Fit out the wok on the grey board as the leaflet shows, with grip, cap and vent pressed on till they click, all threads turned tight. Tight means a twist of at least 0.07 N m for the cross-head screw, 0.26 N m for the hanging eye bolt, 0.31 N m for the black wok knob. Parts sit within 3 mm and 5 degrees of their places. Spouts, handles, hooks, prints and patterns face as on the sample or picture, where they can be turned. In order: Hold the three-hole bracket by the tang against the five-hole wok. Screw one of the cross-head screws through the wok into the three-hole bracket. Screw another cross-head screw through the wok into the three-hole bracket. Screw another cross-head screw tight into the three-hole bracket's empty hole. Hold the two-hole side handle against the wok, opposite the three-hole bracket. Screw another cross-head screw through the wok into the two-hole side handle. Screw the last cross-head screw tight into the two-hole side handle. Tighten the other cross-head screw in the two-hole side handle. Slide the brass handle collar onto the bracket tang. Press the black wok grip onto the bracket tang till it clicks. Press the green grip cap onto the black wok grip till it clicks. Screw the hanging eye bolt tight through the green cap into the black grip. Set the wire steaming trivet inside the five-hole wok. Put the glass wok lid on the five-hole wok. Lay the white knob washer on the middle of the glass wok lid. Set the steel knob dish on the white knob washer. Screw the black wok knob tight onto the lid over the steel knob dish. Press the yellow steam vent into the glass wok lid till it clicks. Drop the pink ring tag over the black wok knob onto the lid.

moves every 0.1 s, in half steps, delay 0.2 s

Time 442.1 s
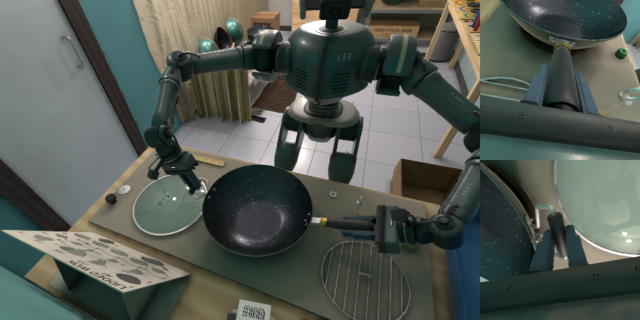C544 R446666387531594487414534537017e438595466 L552663340416541536539500592031e649623374

L485504506
R502500498 L485504506
R506500497 L487504505
R511502495 L483504508
R513502495 L479506510
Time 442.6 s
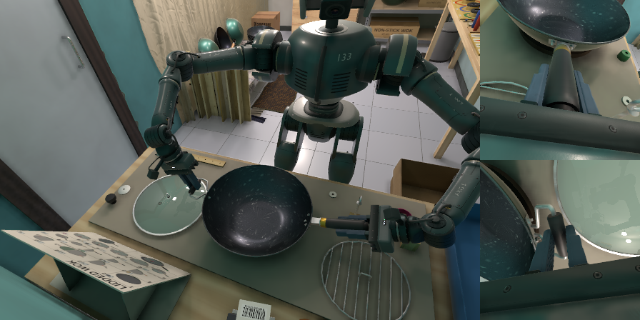C544 R446666387531594486413534537017e438595466 L549664341416541536539500592031e647624373

R515502494 L475506511
R517500492 L472508513
R517500492500498498500
hold
hold
R511502495 L478506514
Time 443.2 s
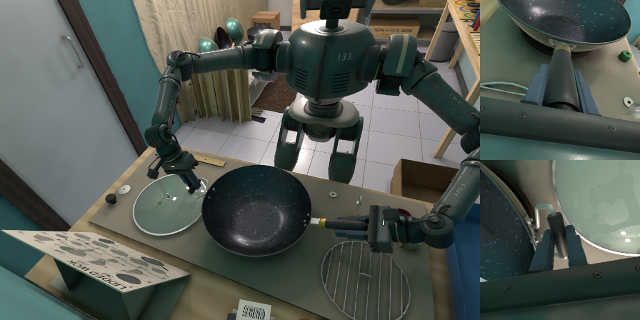C544 R445666387530594486413533538017e438595466 L549664341416541535539500592031e647624373

R504502496 L482504512
R504500498 L489502509
L497502506
L502500502
L508498499
L510496497
L511496495
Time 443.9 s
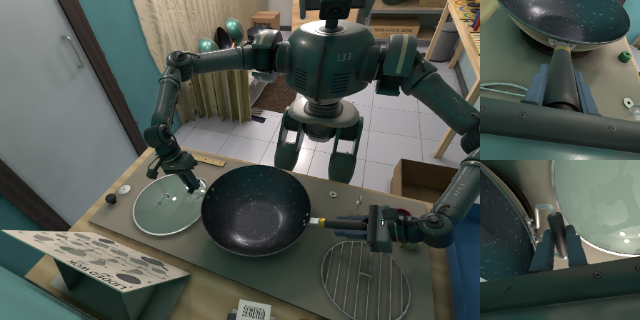C544 R445666387530594486413533537017e438595466 L548664341416541536539500592031e647624373

hold
hold
R504500498 L502500500
hold
hold
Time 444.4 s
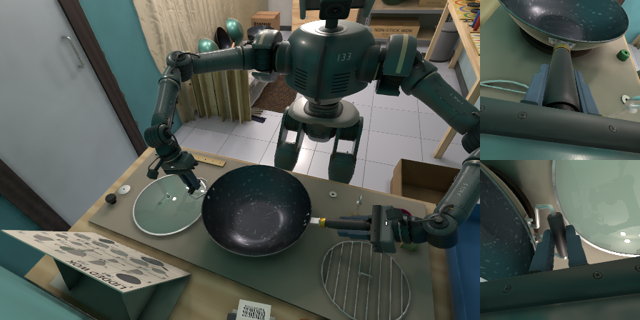C544 R445666387530594486413533537017e438595466 L550663341416541536539500592031e648624374

L504498498
L510498497
L515496494
L517494492
L515494492
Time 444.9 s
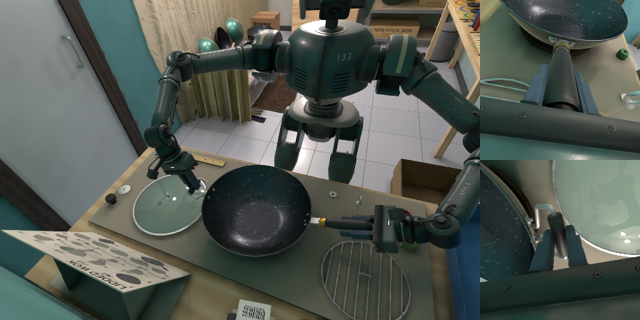C544 R445666387530594486413533537017e438595466 L552663340416541536539500592031e648624374

L513496493
L508498497
hold
hold
hold
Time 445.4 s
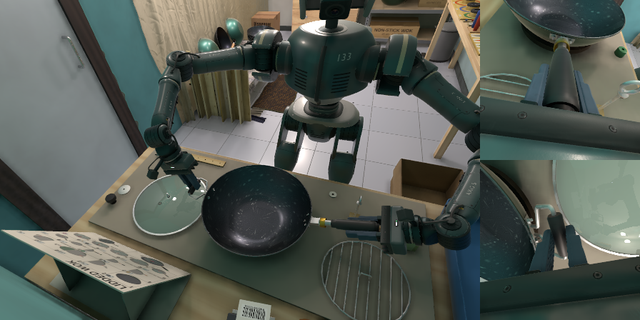C544 R445666387530594486413533537017e438595466 L555662339416541536539500592031e650623374

L496502502
L494502503e496494496
L491504505
L489502505
L487504507
L487504507
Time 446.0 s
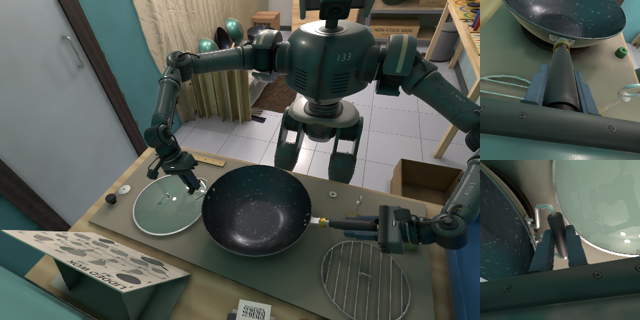C544 R445666387531594486413533537017e438595466 L553662340416541536539500592031e649622374

L487504507
L487504507
R506500499 L487504505
R508500497 L487504505
R510500497 L487504505
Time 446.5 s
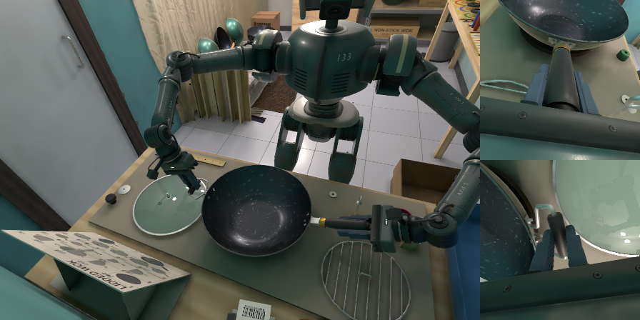C544 R445666387531594487413533537017e438595466 L550663341416541536539500592031e648623373

R513500495e503494494 L485504506
R515500494 L481506510
R517500492 L476508513
R519500492 L472508515
R521500490 L470508515
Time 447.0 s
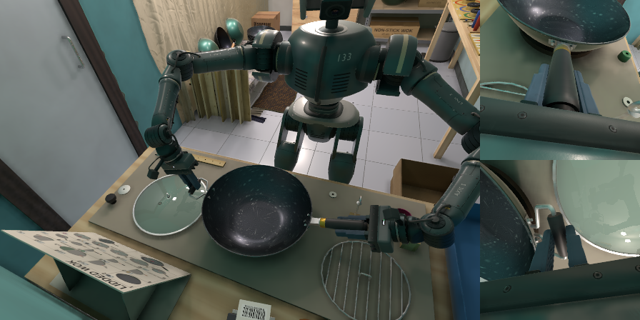C544 R445666387530594487413533537017e438594466 L549664341416541535539500592031e647624373

L470508517
L470508517
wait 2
R513502493 L474506515
R504502496 L478506514
R504502496 L485504510
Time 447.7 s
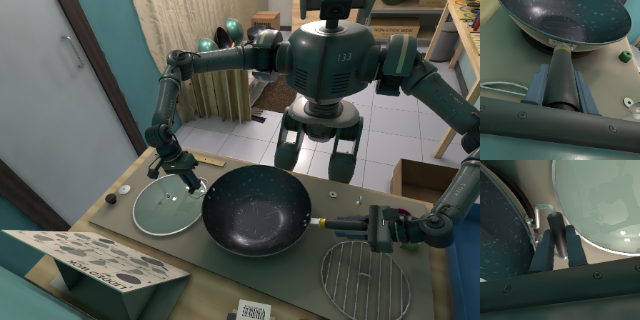C544 R445666387530595487413533538017e438594466 L548664341416541535538500592031e647624373

R508500497 L495502507
L502500504500502498500
L506498501
L508498499
L510498497
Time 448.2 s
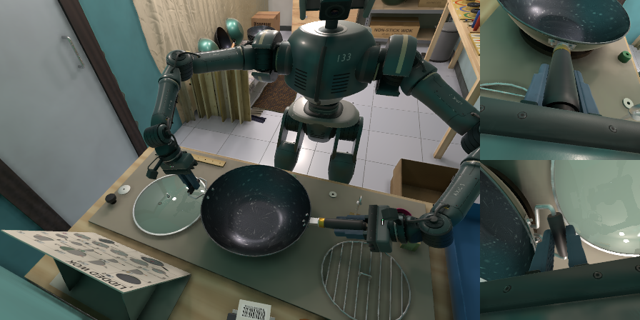C544 R445666387530594487413533537017e438594466 L548664342416541536539500592031e647624373

hold
hold
hold
L506498497
L511496495
L517494492
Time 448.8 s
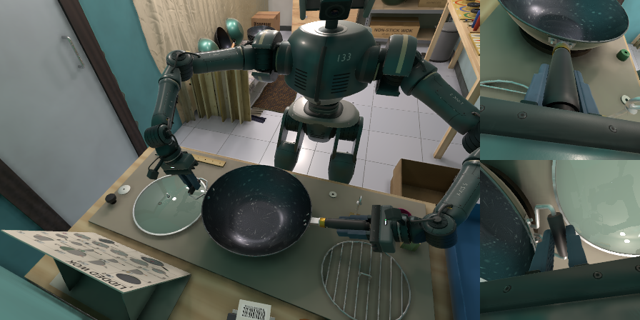C544 R445666387530594487413533537017e438594466 L550663341416541536539500592031e648624373

L519494492
L517494492
L513496493
L508498497
hold
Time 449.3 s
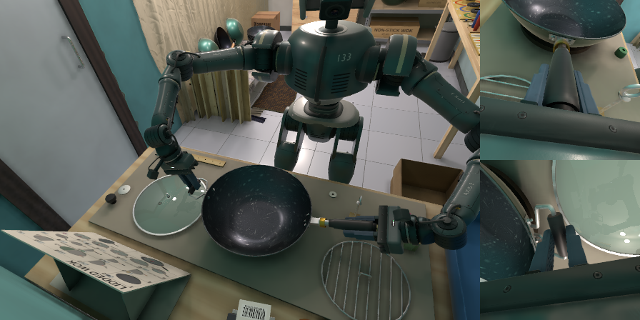C544 R445666387530594487413533537017e438594466 L554662339416541536540500592031e649623374

hold
hold
L496500502
L494502503
L489504505
L489504505
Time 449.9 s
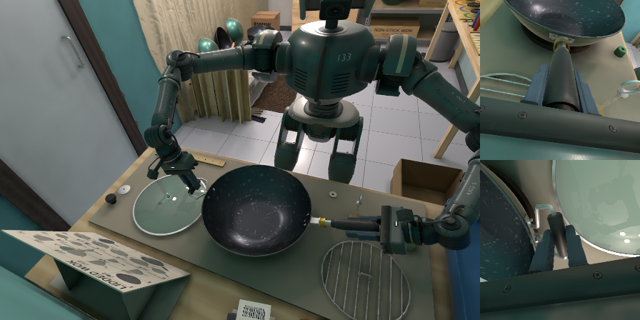C544 R445666387530594487413533537017e438594466 L554662339416541536539500592031e650623374

L487504505
L487504505
L487504507
L487502507
R506500499 L487504507
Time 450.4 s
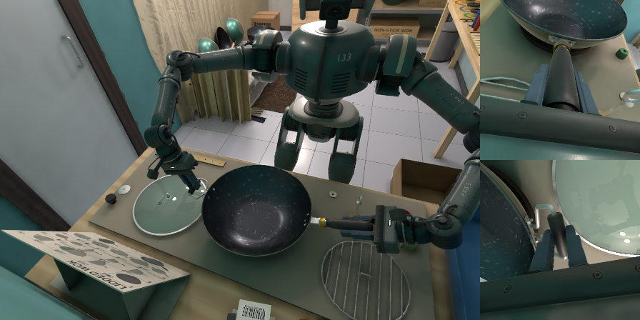C544 R445666387530594487413533537017e438594466 L551663340416541536539500592031e648623374

R508500497 L487504505
R511500495 L487504505
R513500495 L485504506
R515500494 L481506510
R517500492 L477506511
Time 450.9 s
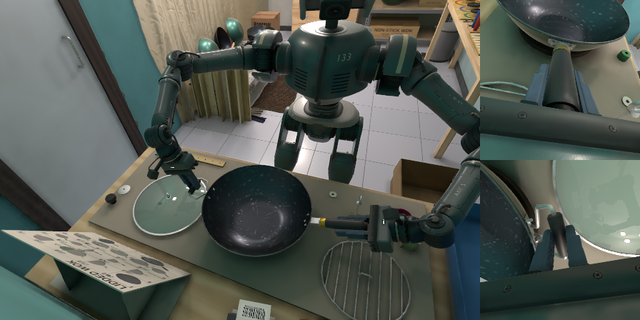C544 R445666387530594487413533537017e438594466 L549664341416541536539500592031e647624373

R519500490 L472508513
R521500490 L470508515
hold
L470508517
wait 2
R513502493 L474508515
R504502496 L478506514e489498495
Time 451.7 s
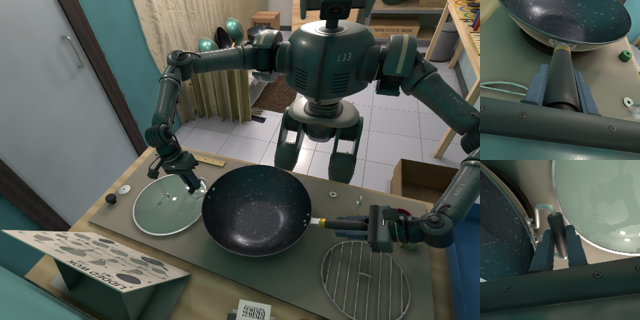C544 R445666387530595487413533538017e438594466 L548664341416541535539500592031e647624373

R504500496 L482504512
L493502509
L499500506
R508502497 L504500502
L506498499
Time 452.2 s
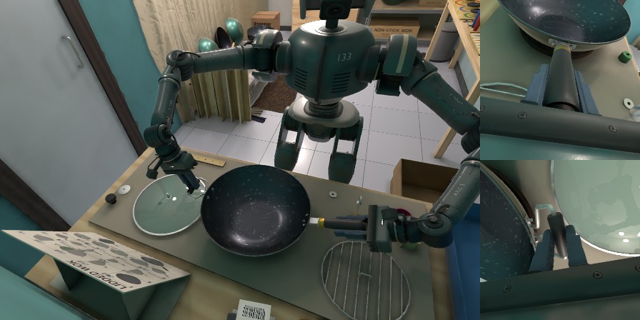C544 R445666387530595487413533537017e438594466 L548664342416541535539500592031e647624373

L506498499
L506498499
hold
hold
hold
